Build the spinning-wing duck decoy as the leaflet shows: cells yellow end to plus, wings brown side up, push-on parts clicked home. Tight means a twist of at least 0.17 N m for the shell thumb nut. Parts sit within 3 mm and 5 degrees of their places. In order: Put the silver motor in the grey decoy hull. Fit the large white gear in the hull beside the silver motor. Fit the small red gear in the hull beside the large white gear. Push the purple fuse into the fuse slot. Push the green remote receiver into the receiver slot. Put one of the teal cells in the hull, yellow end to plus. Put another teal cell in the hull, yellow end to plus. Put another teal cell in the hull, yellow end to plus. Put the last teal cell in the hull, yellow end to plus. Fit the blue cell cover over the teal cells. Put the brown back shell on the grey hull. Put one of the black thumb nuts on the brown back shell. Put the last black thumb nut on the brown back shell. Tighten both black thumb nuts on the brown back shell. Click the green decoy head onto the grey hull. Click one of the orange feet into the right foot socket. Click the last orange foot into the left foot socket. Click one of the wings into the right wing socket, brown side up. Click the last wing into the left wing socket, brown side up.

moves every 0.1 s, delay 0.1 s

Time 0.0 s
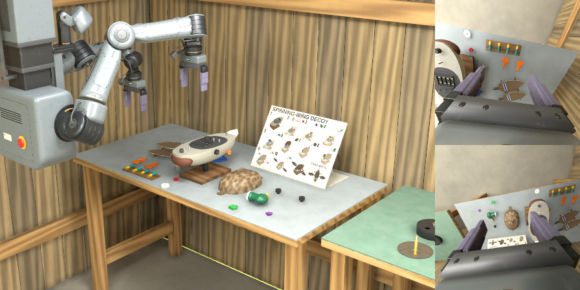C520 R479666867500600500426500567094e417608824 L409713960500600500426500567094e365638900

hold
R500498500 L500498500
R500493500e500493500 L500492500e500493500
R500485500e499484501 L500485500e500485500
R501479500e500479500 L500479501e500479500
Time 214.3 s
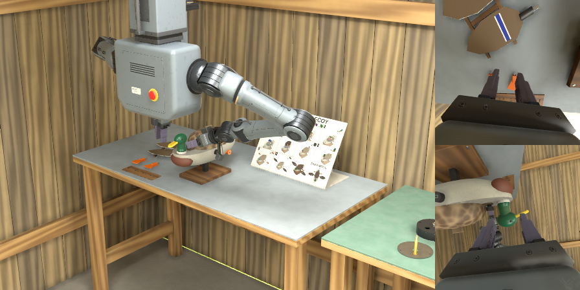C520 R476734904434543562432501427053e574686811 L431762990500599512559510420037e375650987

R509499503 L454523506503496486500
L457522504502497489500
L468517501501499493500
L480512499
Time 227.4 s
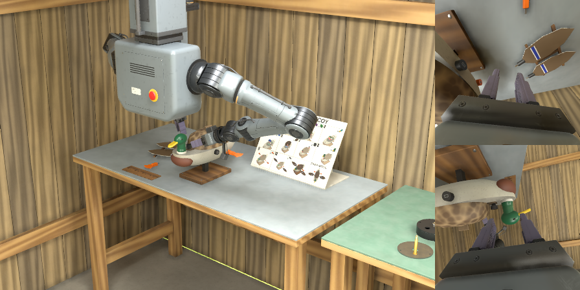C520 R480734904434543561432500427053e575683808 L457750982518595524455486588036e387647991

L459534500498487491500e440520469
L459534497498488492500e447513469
L457532494498489493500e456505470
L458530489498492494500e466501473
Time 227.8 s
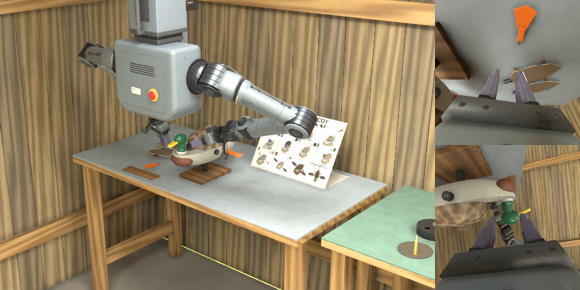C520 R480734904434543561432500427053e575682808 L436767980525593526435497576036e357656976

L464523486499496496500
L475514487500499498500
L487507491
L495503495
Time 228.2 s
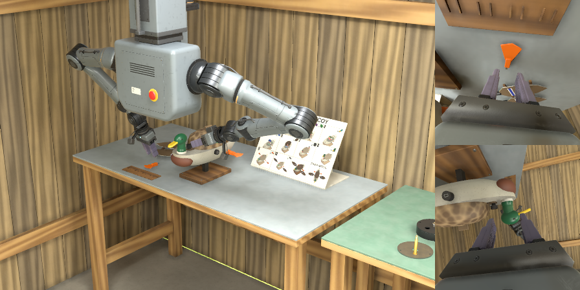C520 R480734904434543561432500427053e575682808 L424774976527593526432499573036e350655970

hold
hold
L505513503
L508525506499499500500e519517514
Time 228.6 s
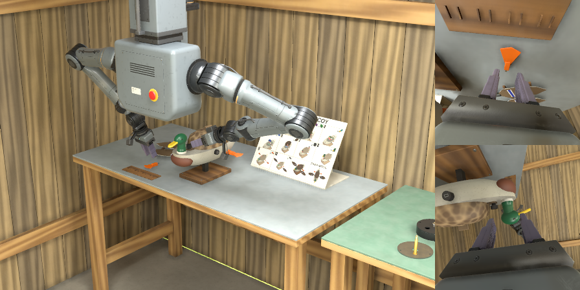C520 R480734904434543561432500427053e575682808 L424775975527593526432500573036e349655969

L508523504
L503515501
L501508502
L501504501
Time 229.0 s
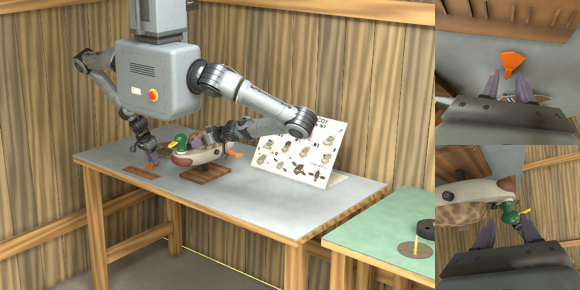C520 R480734904434543561432500427053e575682808 L426784977527593525431500573036e356662974

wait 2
L499500500500500500464
hold
L500500500
hold
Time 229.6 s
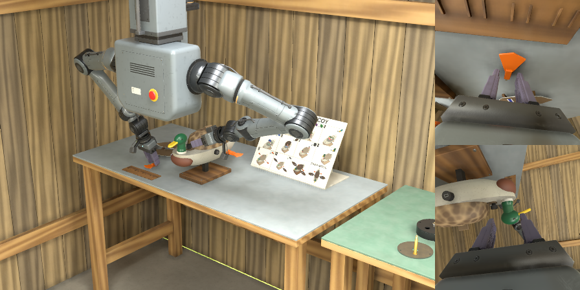C520 R480734904434543561432500427053e575682808 L426784977527593525431500573036e357662975

hold
hold
hold
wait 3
L500496500
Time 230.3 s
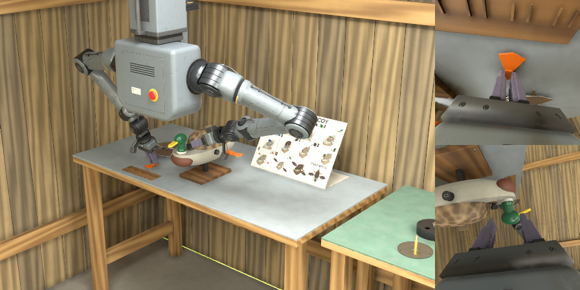C520 R480734904434543561432500427053e575682808 L426784977527593525431500573013e357662975

L501492500500501500500
L509487503500504501500
L518484506499508502500
L525483508499515503500
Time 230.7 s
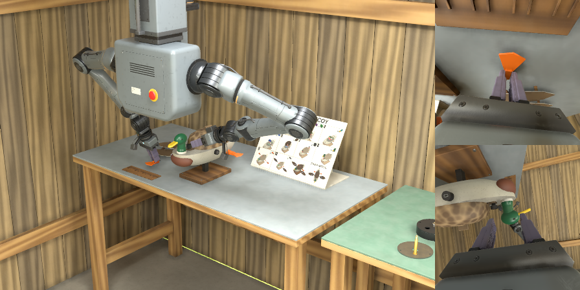C520 R480734904434543561432500427053e575682808 L429780978527593524435500576013e356660974

L529483508499522505500
L530484507498525505500
L528486507498526504500
L526488505498527503500
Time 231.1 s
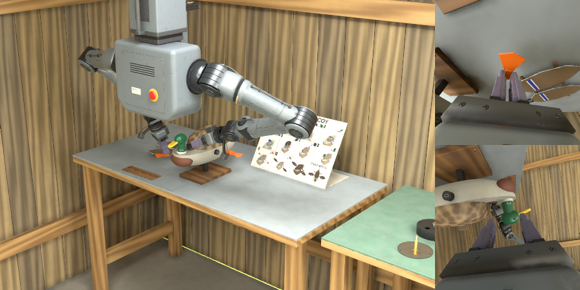C520 R480734904434543561432501427053e575683808 L442773981528595513463498593013e361660978

L526489504498526502500e523497514
L526489504498526501500
L525489505498526500500
L525490504498526499500
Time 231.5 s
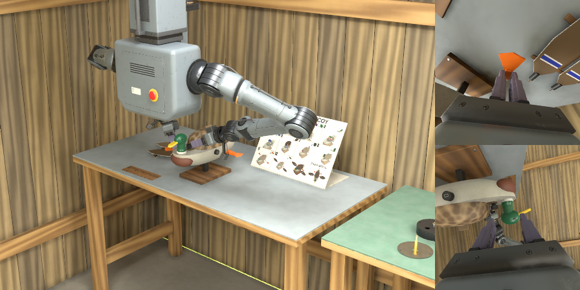C520 R480734904434543561432500427053e575683808 L453768983528596498504501600013e370659984

L527490503498526498500
L529490502498526497500
L531489502499525496500
L535490500499525496500
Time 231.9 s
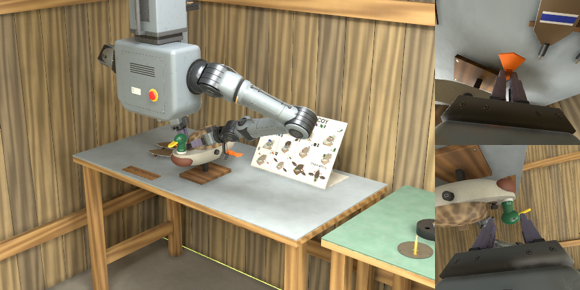C520 R480734904434543561432500427053e575683808 L465763984528595484543502590013e381659988

L537492497499524496500
L531496494499515497500e530499506
L521500493499506498500e519499503
L511501495
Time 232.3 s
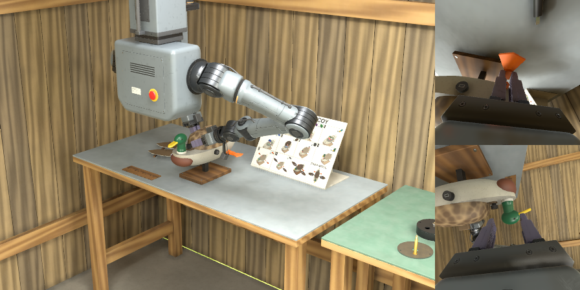C520 R480734904434543561432501427053e575682808 L480760982527593475567501574013e395659992

hold
hold
hold
hold
L500500499502500501500
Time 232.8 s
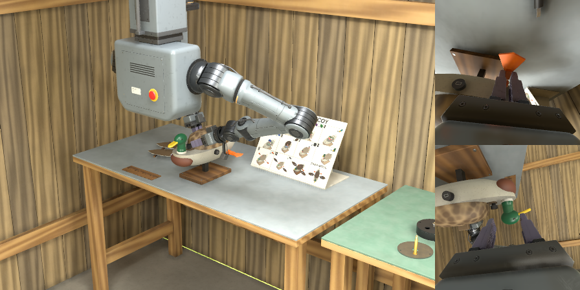C520 R480734904434543561432500427053e575682808 L481760982527593475567500574013e398659992

L500500498503499503500
L501500498
L502500498
L503500498
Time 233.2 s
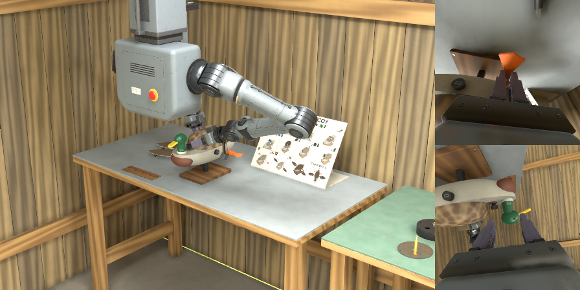C520 R480734904434543561432500427053e575682808 L482760981525594477566500575013e399659993

L504500497
L504500497
L503500497
L502500498
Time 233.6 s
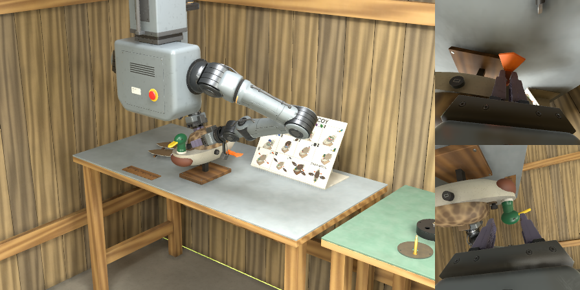C520 R480734904434543561432500427053e575682808 L483760980525594477566500575013e400659993

hold
hold
L500500500
L498500501
L496500503
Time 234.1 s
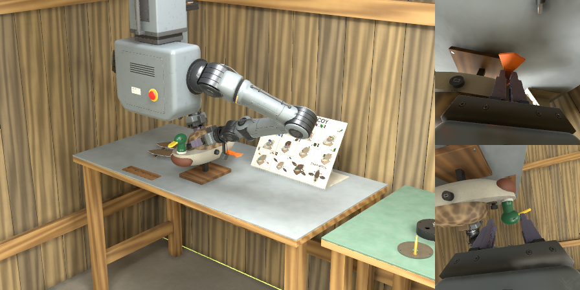C520 R480734904434543561432500427053e575682808 L483760980525594477567500575013e400659993

L495500504
hold
hold
hold
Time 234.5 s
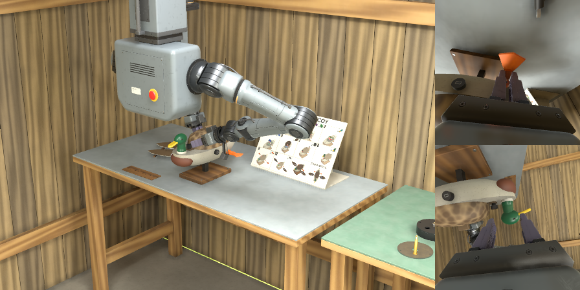C520 R480734904434543561432500427053e575682808 L481760981525594477566500575013e399659992

L500501501
L500501501500501499500
L501501500
L502500498500500500500
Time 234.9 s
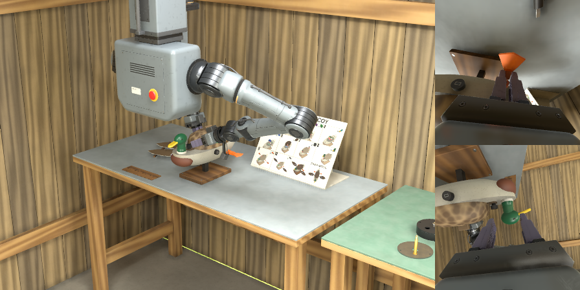C520 R480734904434543561432500427053e575682808 L481761981526594477567500574013e399659992

L503500497
L504500497
L504500497
L503499497
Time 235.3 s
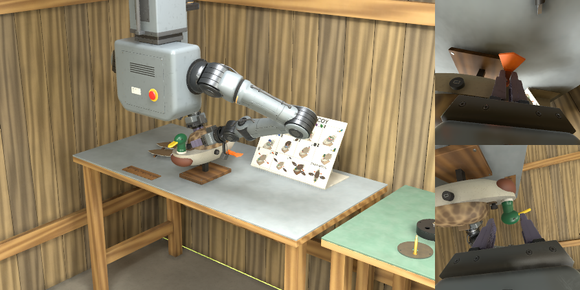C520 R480734904434543561432500427053e575682808 L483761980525594477567500574013e400659993

L503499497
hold
hold
L501500499
L499500501
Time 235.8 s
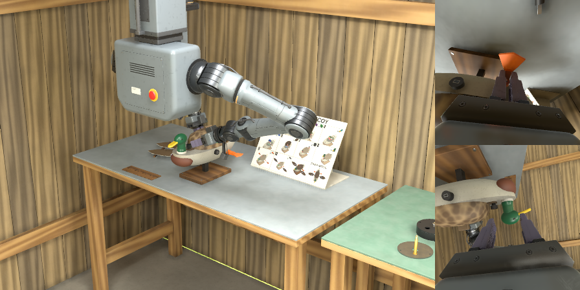C520 R480734904434543561432500427053e575682808 L483761980525594478567500574013e400659993

L497500502
L496500504
hold
hold
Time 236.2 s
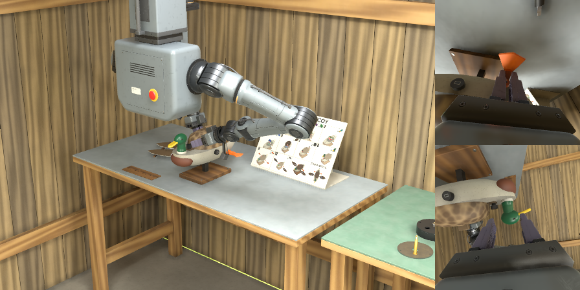C520 R480734904434543561432500427053e575682808 L482761981526594477567500574013e399659992

hold
L499498501500500501500
L498497501
L500498499
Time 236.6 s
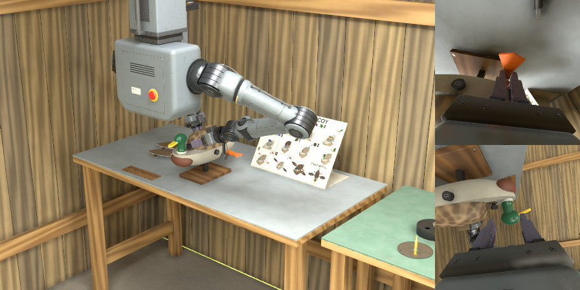C520 R480734904434543561432500427053e575682808 L481760981525594477567500574013e399659992

L502500498
L503500497
L503500497
L503500497
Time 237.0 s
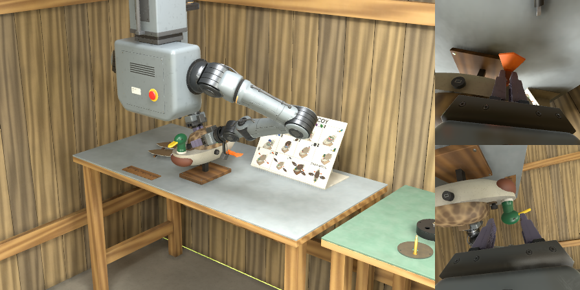C520 R480734904434543561432500427053e575682808 L482760980525594477567500574013e399659993

L504500497
hold
hold
hold
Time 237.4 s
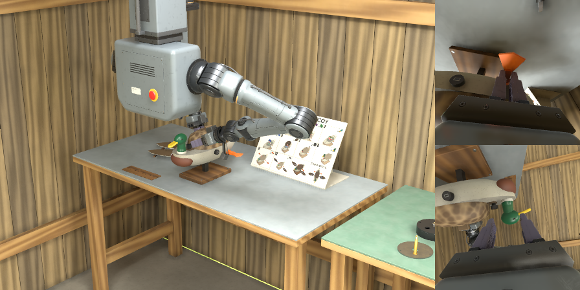C520 R480734904434543561432500427053e575682808 L483760979525594477567501574013e401659993

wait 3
L499499500
hold
hold
L502499498
L504499497
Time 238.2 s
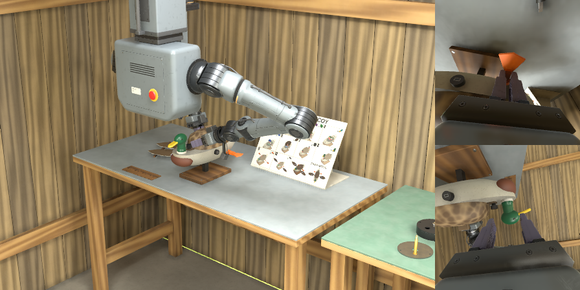C520 R480734904434543561432500427053e575682808 L483760979525594477567500574013e400659993

L505500496500500500500
L505500496
L505500495
L506499494
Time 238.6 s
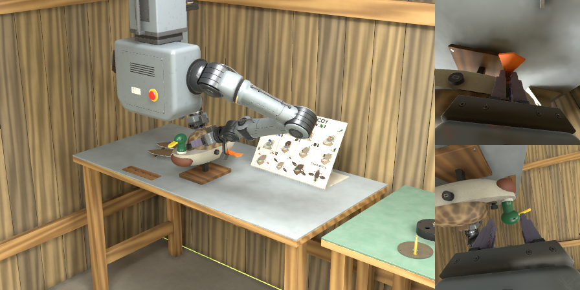C520 R480734904434543561432500427053e575682808 L485760978524594478567501575013e402660993

L508499493e507497501
L509499491e508498501
L510499491
hold
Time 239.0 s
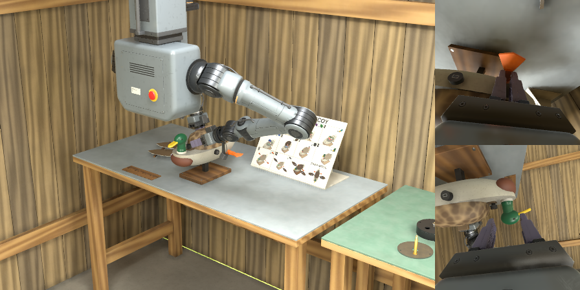C520 R479734905434543561432500426053e575683808 L485760978523595479566501575013e404659993

hold
L509499491
L507499493
L505499495
L503499497
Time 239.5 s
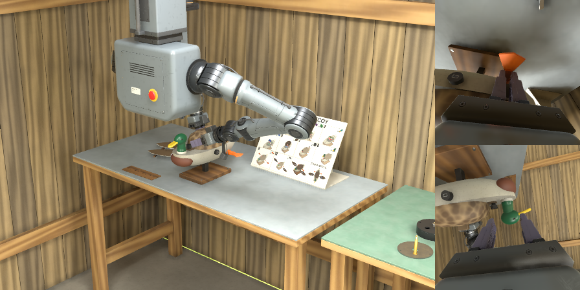C520 R479734905434543561432500427053e575683808 L485760978523595479566500575013e404659993

L500499499
L498499501
L497499503
L497499503
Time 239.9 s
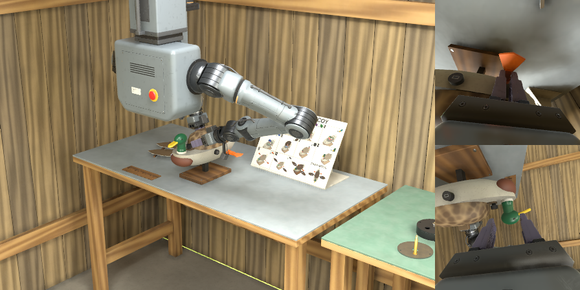C520 R480734904434543561432500427053e575682808 L484760978525594477567500574013e402659993

L498499502
hold
hold
L497500502
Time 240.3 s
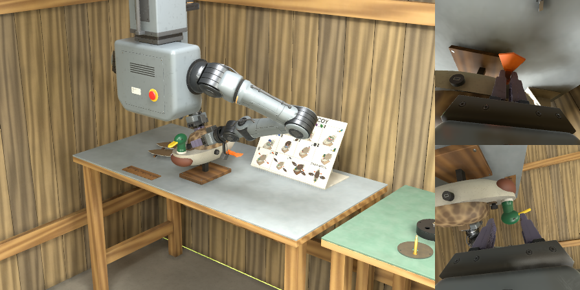C520 R480734904434543561432500427053e575682808 L484760979525594477567500574013e401659993

L495500504
L494500505
L496500504
L498500502
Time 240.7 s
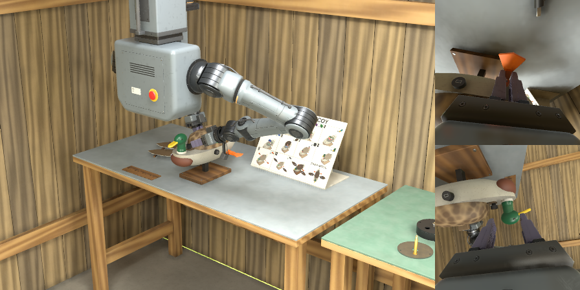C520 R480734904434543561432500427053e575683808 L482760981525594477567500574013e399658993

L499500501
hold
hold
L501500499499500498500
L502501499498500497500
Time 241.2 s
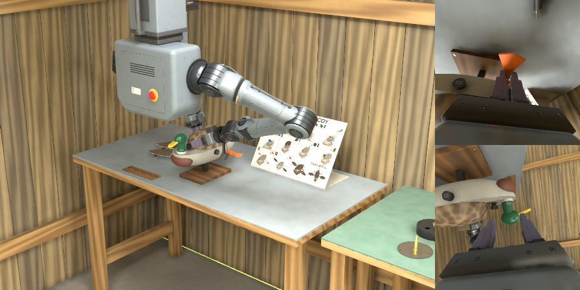C520 R480734904434543561432500427053e575683808 L481760981525594477567500574013e398658992

L501501499498500498500
hold
L502500499
L504500497
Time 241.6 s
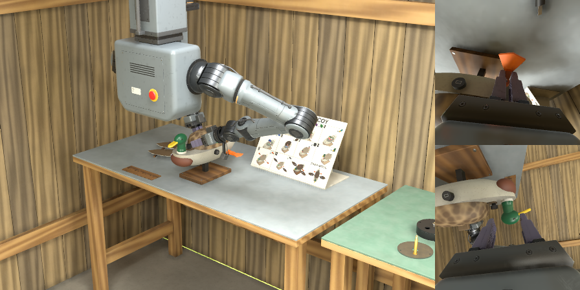C520 R480734904434543561432500427053e575683808 L482760981527593475567500574013e398659992

L504500496
L503500496
L502500498
hold
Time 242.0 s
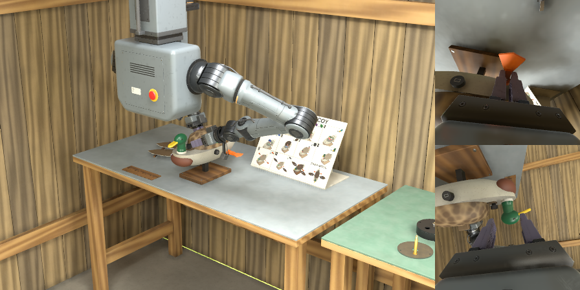C520 R480734904434543561432500427053e575683808 L483760979527593475567500574013e399659992

hold
hold
L502500498
L505500496
L506500495
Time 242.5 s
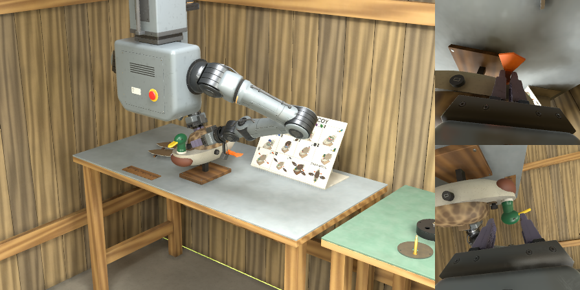C520 R480734904434543561432500427053e575683808 L484760979527593475567500574013e399659992

L505500496
L506500495
L508500493
L510500491
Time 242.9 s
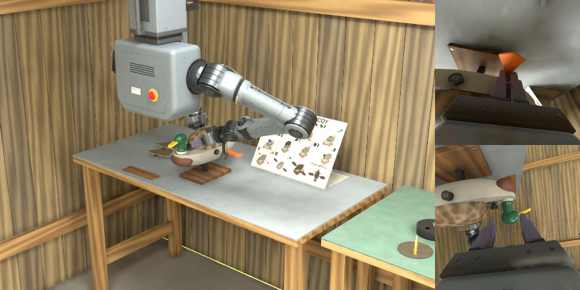C520 R479734905434543561432500427053e575683808 L485760978526593476567500575013e401660993

L512500490
L511500490
hold
hold
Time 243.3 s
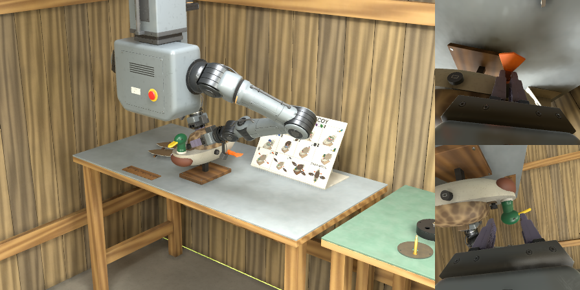C520 R479734905434543561432500427053e575683808 L485760978525594477566501575013e402660993

hold
L509500492
L506499494
L504499497
L501499499
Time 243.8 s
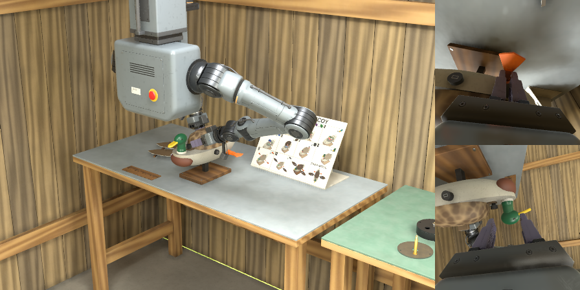C520 R480734904434543561432500427053e575683808 L485761978526594476567500575013e402660993

L499499501
L497499503
hold
hold
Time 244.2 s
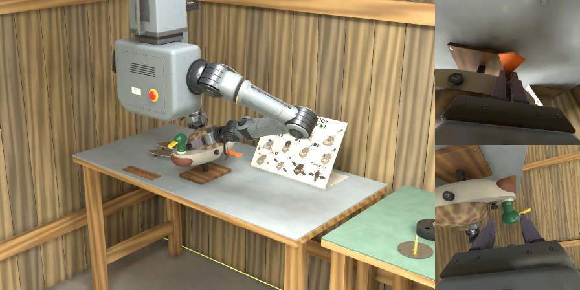C520 R480734904434543561432500427053e575683808 L485760978528593475567500574013e400660992

hold
R511500497499500500500 L496499503501500501510
R524501493498500499500 L496499503501500501507
R536505489496500496500
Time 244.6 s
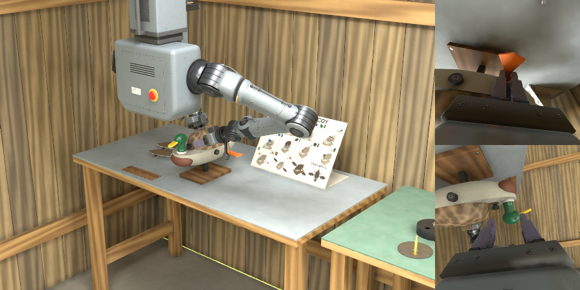C520 R484734903434544561432500427053e576681807 L485760978528593475567500574013e400660992

R544510486493500492500
R548512484491500490500 L498499502
R549513484490500489500 L500501500500500500500
R549513484489499488500
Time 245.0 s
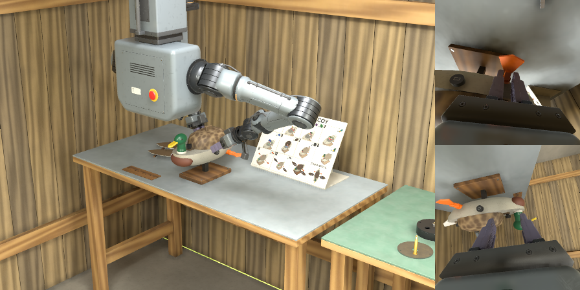C520 R503738896440558555432500427053e577670797 L484760979528593475567500574020e399660992

R550514484487499487500 L500499501
R550514483487500486500 L499491501
R550514483487500486500e503487501 L498482502e495488501
R550514483486500485500 L497479503
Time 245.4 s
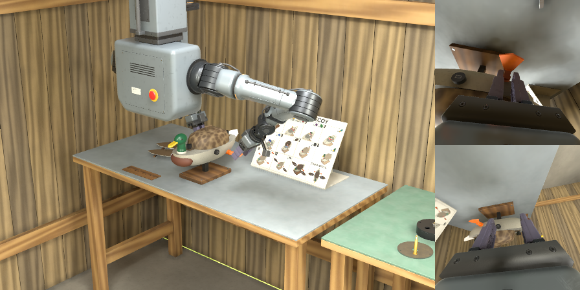C520 R525744889454578543432500427053e577662793 L483758979528593475567500574020e398659992

R551515483486500485500 L496481505
R550515482487500486500 L490490510500498500500
R551514483487500486500 L485500519500495499520
R550514483487499486500 L478511528499490498500
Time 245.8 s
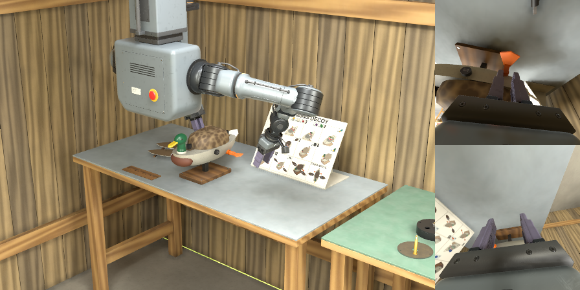C520 R548750881472593526432500427053e578659795 L480751983529593476565499576020e394655992

R550514483487499486500 L474518535499486497500
R549515482488500487500e505499514 L472523536498483497500
R550514483490500489500e504498512 L473527535498482496500
R550514484491500490500 L475532533498483496500
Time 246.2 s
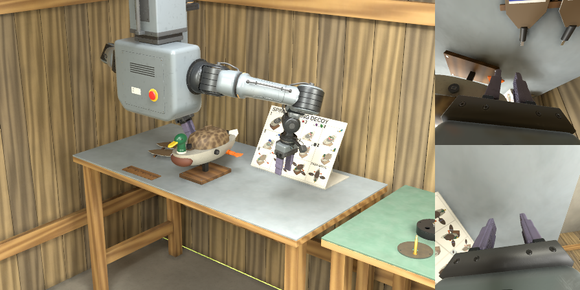C520 R570756873491599508432500427053e580659800 L469760998537591481546499589036e383658989

R546515485493499492500 L478534528498485496500
R534513489496499496500 L486528519499491497500
R521510493499500498500 L493521508500496499500
R510505497 L499511503
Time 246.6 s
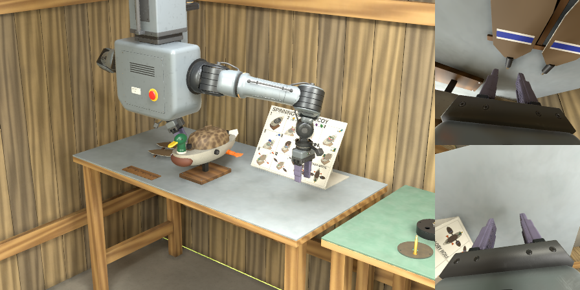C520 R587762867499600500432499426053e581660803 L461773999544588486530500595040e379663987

R503502499
hold
L500500500
L501503499
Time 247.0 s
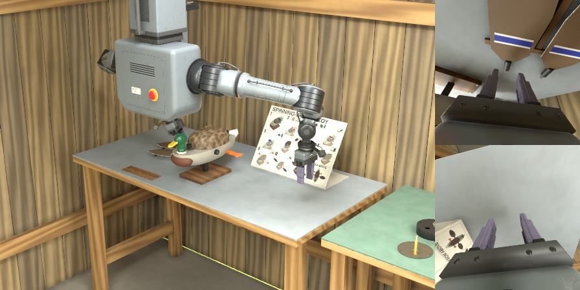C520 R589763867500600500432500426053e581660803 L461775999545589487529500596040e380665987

L506514498
L510524496499500500500e518511503
L509522496
L505513499
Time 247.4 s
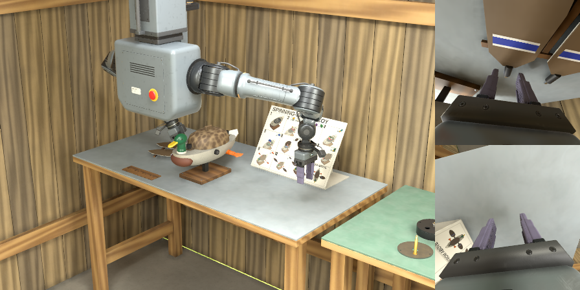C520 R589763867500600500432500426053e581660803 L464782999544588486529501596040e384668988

R500500500 L502508500
L501504499
hold
L500500501
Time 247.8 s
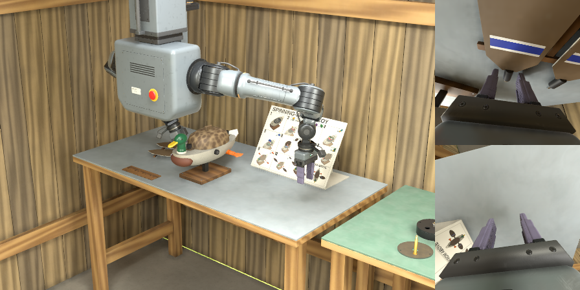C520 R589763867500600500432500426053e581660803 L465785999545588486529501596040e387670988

L500500501500499500460
L500500500
hold
hold
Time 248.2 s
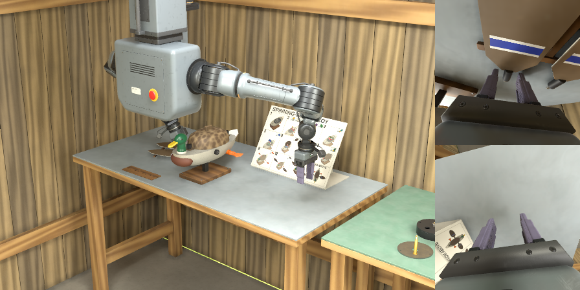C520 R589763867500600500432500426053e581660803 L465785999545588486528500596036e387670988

hold
hold
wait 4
L500497500
L500491500
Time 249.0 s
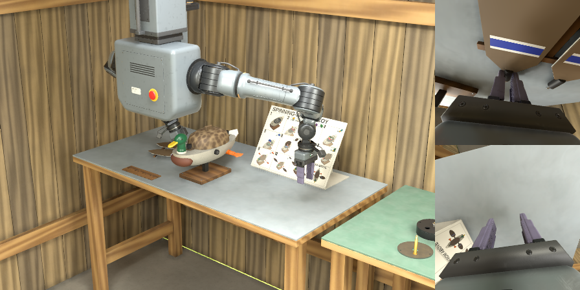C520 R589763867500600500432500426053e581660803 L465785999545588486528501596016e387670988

L500481500501501500500
L501472499502503500500
L502461497506510501500
L504452494510518502500
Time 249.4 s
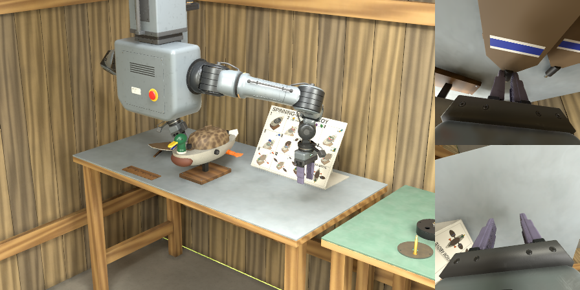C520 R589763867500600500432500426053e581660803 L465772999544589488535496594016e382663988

L505451492512522503500
L506455490513524504500e497476502
L507459488513524504500e503478504
L509462486513525504500
